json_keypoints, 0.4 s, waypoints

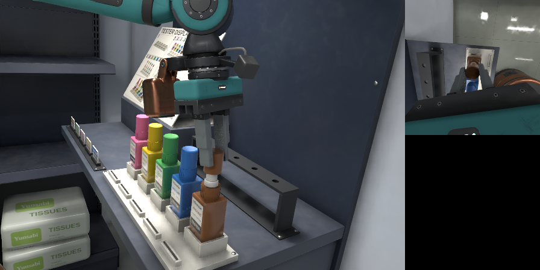R 756 -242 979, 13 -16 -98, -77 -64 0, 28. Camera 650 -708 1165, 17 94 -31, 99 -15 9
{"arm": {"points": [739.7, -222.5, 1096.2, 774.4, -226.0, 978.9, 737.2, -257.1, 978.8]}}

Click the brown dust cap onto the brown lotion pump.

{"arm": {"points": [739.2, -222.6, 1074.1, 763.0, -235.1, 956.7, 747.5, -248.1, 956.7]}}
